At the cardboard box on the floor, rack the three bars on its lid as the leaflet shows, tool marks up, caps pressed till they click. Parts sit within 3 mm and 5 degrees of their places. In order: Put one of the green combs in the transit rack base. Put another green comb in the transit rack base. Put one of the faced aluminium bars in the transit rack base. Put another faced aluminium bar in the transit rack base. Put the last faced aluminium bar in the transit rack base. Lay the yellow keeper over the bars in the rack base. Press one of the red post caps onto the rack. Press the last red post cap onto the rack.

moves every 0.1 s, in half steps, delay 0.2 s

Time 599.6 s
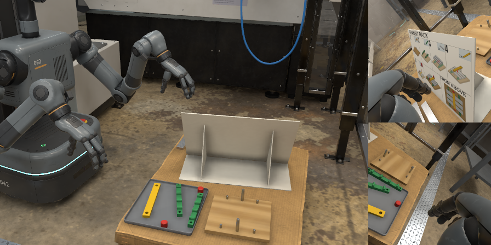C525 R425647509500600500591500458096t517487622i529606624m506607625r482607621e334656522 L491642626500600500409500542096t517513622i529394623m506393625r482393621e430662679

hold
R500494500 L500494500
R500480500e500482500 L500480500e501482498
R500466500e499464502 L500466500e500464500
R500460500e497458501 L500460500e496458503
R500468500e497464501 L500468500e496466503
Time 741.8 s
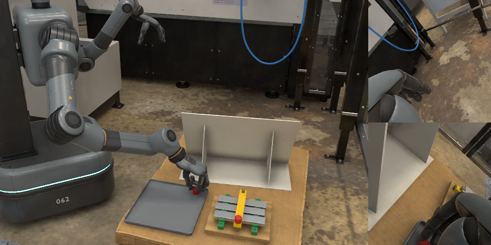C525 R509703549502600499598497482017t517528624i525563625m506561625r487540560e412623508 L460612717500600500411500455096t517513622i529394623m506393625r482393621e381632703

R500498500t500496500i501507500r500500505
Rt500498500r500500504
Rr500500503
hold
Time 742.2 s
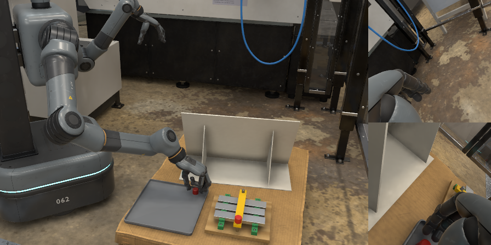C525 R509703550502600499598498482033t517522624i526571625m506572625r487540564e412623508 L460612717500600500411500455096t517513622i529394623m506393625r482393621e381632703

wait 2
R499506502501500503500
R499512502502500505500t500503500i500498500m500496499
R501510503t500506500i500495500m500494499
hold
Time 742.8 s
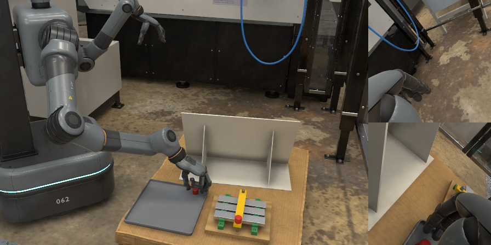C525 R509704550501600500598499482034t517521624i526572625m506572625r487540567e413623508 L460612717500600500411500455096t517513622i529394623m506393625r482393621e381632703

Rt500505500i500495500m500495500
Rt500504500i500495500m500496500
Rt500504500i500495500m500496500
Rt500504500i500495500m500496500
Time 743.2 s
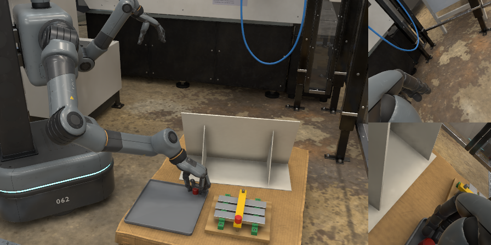C525 R509704550500600500598500482021t517528624i525566625m506565624r487540567e413623508 L460612717500600500411500455096t517513622i529394623m506393625r482393621e381632703

Rt500499500i500495500m500501500
Rt500506498i500497499m500498499
Rt502519494i499492497m500492497r500501498
Rt503525491i499490496m500489496r500500497
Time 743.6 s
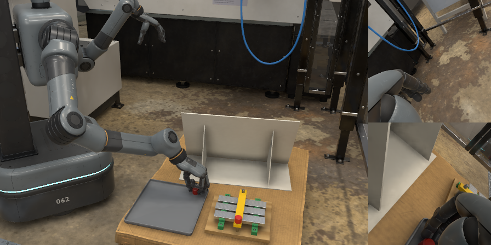C525 R509704550500600500598500482017t517529624i525561625m506563624r487540567e413623508 L460612717500600500411500455096t517513622i529394623m506393625r482393621e381632703

Rr500500497
Ri499489496m500489495r500500497
Rt503522492i499488496r500500497
Rt503523492m500488495r500500497
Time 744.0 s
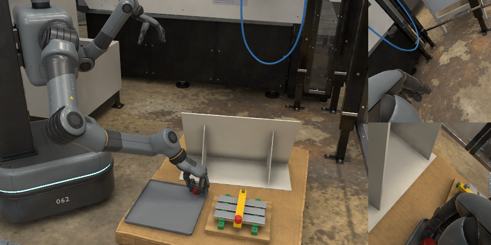C525 R509705550500600500598500482013t517533623i525561625m506562624r487540563e413623508 L460612717500600500411500455096t517513622i529394623m506393625r482393621e381632703

hold
Rt503524491r500500497
Rt503525490i499487495m500487494
Rr500501498
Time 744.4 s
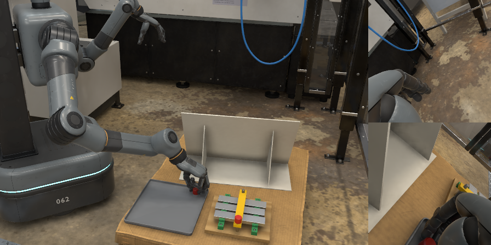C525 R509704550500600500598500482013t517533623i525561625m506562624r487540560e413623508 L460612717500600500411500455096t517513622i529394623m506393625r482393621e381632703

R501496498t504526490i499486495
R506482497t504527489m500486494r500501499
R517468491r500501499
R538458480t504528488i499485494r500501499
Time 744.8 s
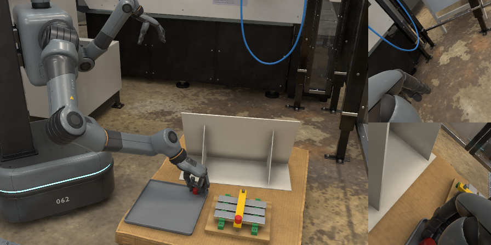C525 R509703550500600500598500482012t516533623i525561624m506562624r487541557e414622508 L460612717500600500411500455096t517513622i529394623m506393625r482393621e381632703

R560454470e541468488
R572458462t504529488m500485493r500501500e549468495
R578464459e549474502
R580468460t505530487i499484494m500484493e551480508
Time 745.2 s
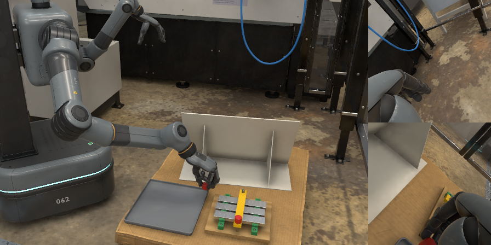C525 R521694544500600500598500483012t516533623i525561624m506562624r486542557e421616506 L460612717500600500411500455096t517513622i529394623m506393625r482393621e381632703

R578470459e550484512
R576472458e549486516
R573476460e547488519
R559482469499502497500e536492518
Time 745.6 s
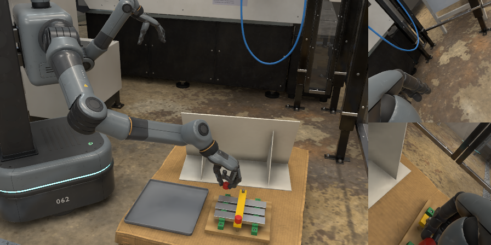C525 R538688535499600500599501483012t517533623i525561624m506562624r486543557e433613508 L460612717500600500411500455096t517513622i529394623m506393625r482393621e381632703

R542486478
R520494488
R506498497
hold
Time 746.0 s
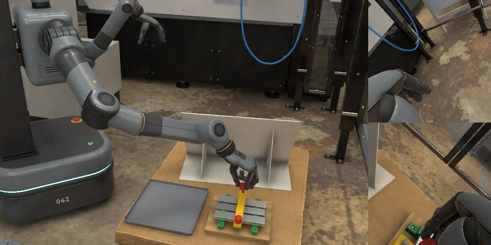C525 R547685529500600500598500482012t517533623i525561624m506562624r486543557e439611511 L460612717500600500411500455096t517513622i529394623m506393625r482393621e381632703

hold
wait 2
R501506514498500499500
R502514529
R503520531497500498500
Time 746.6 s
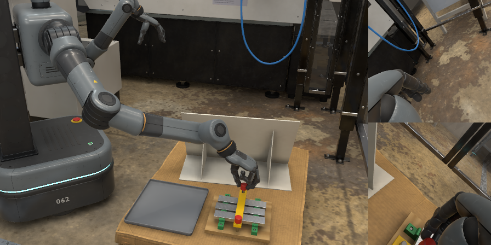C525 R548686531501600499598499482012t517533623i525561624m506562624r486543557e439612512 L460612717500600500410500455096t517513622i529394623m506393625r482393621e381632703

R502522524
R501522514
R500518504
hold
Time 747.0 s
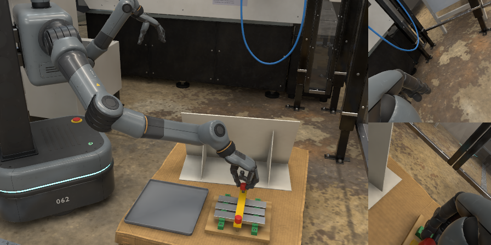C525 R548690536501600498598498482012t517533623i525561624m506562624r486543557e440616516 L460612717500600500411500455096t517513622i529394623m506393625r482393621e381632703

hold
hold
R500504500
R498506499
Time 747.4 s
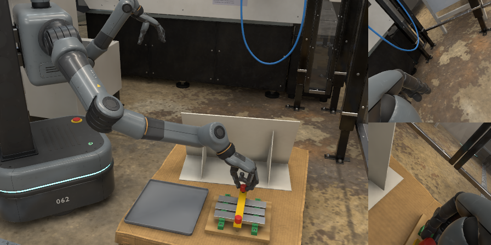C525 R548691536502600498598498482012t517533623i525561624m506562624r486543557e440617516 L460612717500600500411500455096t517513622i529394623m506393625r482393621e381632703

R497506501
R499504502m500484492
hold
hold
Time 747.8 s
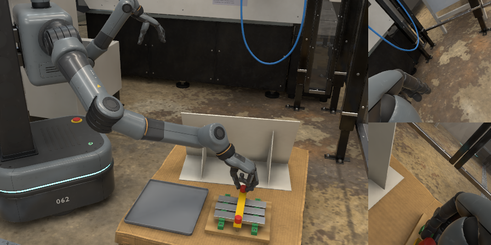C525 R548692536502600498598498482012t517533623i525561624m506562624r486543557e440617517 L460612717500600500411500455096t517513622i529394623m506393625r482393621e381632703

R498502499
hold
hold
R499506502
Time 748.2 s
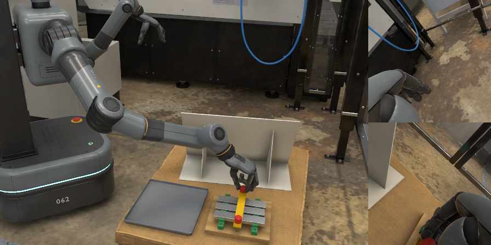C525 R548693536502600498598498482012t517533623i525561624m506562624r486543557e440617517 L460612717500600500411500455096t517513622i529394623m506393625r482393621e381632703

R499510502
R498512499
R498516499
R498520499
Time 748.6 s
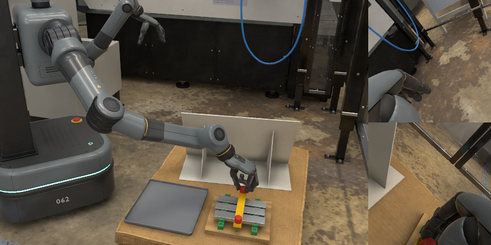C525 R549693536502600498598498482012t517533623i525561624m506562624r486543557e440618517 L460612717500600500410500455096t517513622i529394623m506393625r482393621e381632703

R497522501
R496522500
hold
Rt504531486m500486494
hold
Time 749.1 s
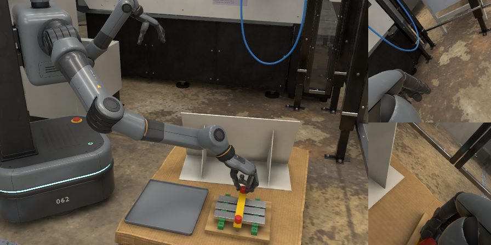C525 R549693536502600498598497482012t516533623i525560624m506562624r486543557e440618518 L460612717500600500410500455096t517513622i529394623m506393625r482393621e381632703

R497520498
R497514498
R496508500
R496502500
R497496501
R497496501m500484493
R500496500
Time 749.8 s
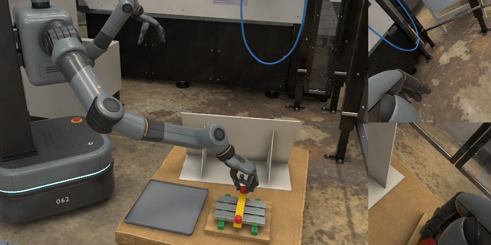C525 R548693536502600498598498482012t516533623i525561625m506563624r486543557e440618517 L460612717500600500411500455096t517513622i529394623m506393625r482393621e381632703

R500496500
hold
Rt503523491i499488495m500488494
R500498500t501508498i500496499m500496499
Rt500499500i500501500m500501500
Rt500499500i500501500m500501500
Rt500499500i500501500m500501500
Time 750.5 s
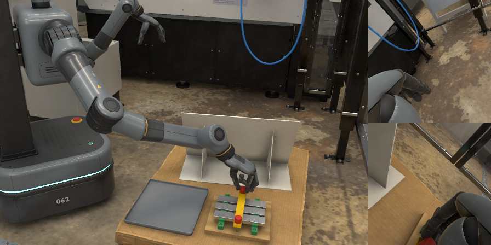C525 R548693536502600498598498482015t517532623i525562625m506564625r486543557e440618517 L460612717500600500411500455096t517513622i529394623m506393625r482393621e381632703

Rt500498500i500502500m500502500
R500496500t500494500i501506500m500505500r500499501
R496476500t500489500i501511499m500511499r500499505
R485456498t500497500i500503500m500502500r500498506
R455448495t500496500i500504500m500504500r500498506
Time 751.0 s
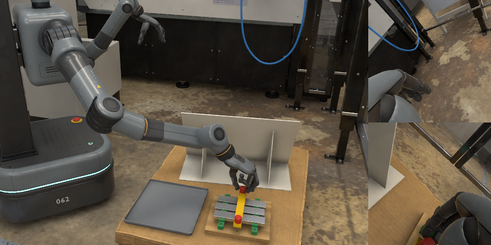C525 R548692536501600498598498482024t517527623i525567625m506568625r487542558e440617516 L460612717500600500411500455096t517513622i529394623m506393625r482393621e381632703

R423450494t500492500i501507500m500507500r500499505e443452434
R405456493502498501500m500507500
R398464494503498504500r500500502
R396470493
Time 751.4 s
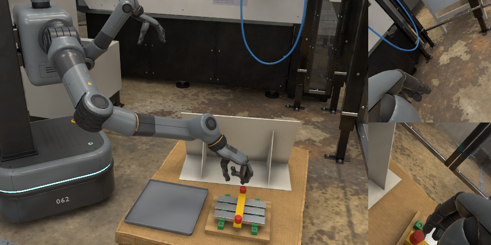C525 R536681535502600498598497482041t517519623i526576625m506577625r487540565e428607503 L460612717500600500410500455096t517513622i529394623m506393625r482393621e381632703

R402472491503500504500
R422474493
R446478495
R471488498501500503500
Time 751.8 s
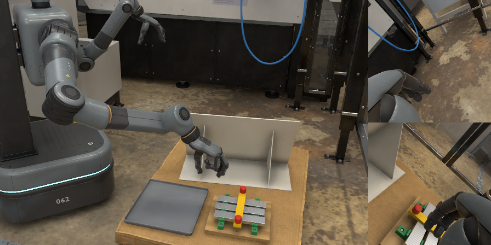C525 R515674533501600499598499483047t516515623i526578624m506578625r487540566e412598495 L460612717500600500410500455096t517513622i529394623m506393625r482393621e381632703

hold
hold
hold
hold
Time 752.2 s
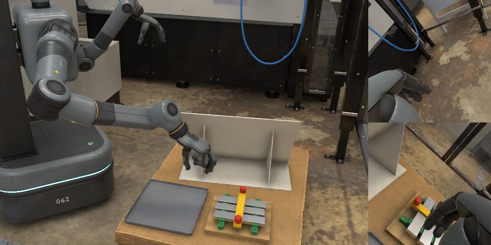C525 R509671532500600500598500483047t516515623i526579624m506578625r487540566e410596494 L460612717500600500411500455096t517513622i529394623m506393625r482393621e381632703

hold
R498502499
hold
R498502499
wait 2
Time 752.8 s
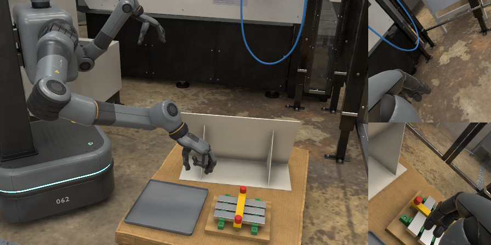C525 R509672532500600500598500483047t516515623i526579624m506578625r487540566e409596494 L460612717500600500411500455096t517513622i529394623m506393625r482393621e381632703

hold
hold
hold
hold
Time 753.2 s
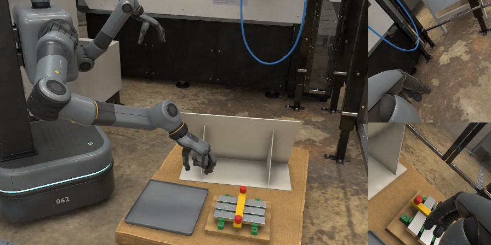C525 R509672532500600500598500483047t516515623i526579624m506578625r487540566e409596494 L460612717500600500411500455096t517513622i529394623m506393625r482393621e381632703

hold
hold
hold
